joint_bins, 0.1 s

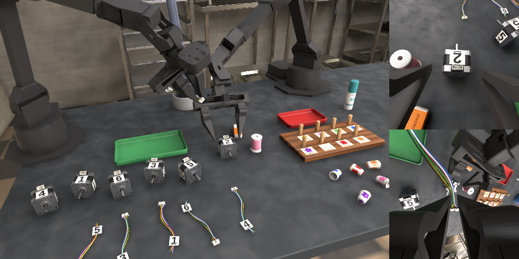R joints 49 9 94 19 57 28, 324 -77 167, 2 45 -89, -24 87 43, 9. L joints 73 31 90 130 -48 91, 322 -5 46, 63 -15 -76, -23 -97 0, 63. Camera 865 -287 419, -82 29 -50, 37 93 -6

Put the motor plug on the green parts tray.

130 126 135 126 124 115 18 129 117 135 132 125 124 253
